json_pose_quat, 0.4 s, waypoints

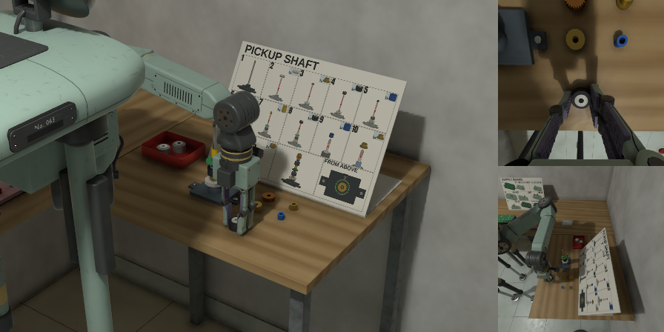R 513 -139 23, 0 0 -100, 1 -100 0, 30. Base. Camera -683 -969 953, 73 49 -48, 56 -83 1
{"arm": {"position": [0.513, -0.139, 0.023], "rotation": [0.002, 1.000, 0.005, 0.001], "gripper": 0.030}, "base": [0.000, 0.000, 0.000]}

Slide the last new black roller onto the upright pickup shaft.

{"arm": {"position": [0.515, -0.137, 0.065], "rotation": [0.003, 1.000, 0.006, 0.002], "gripper": 0.000}}
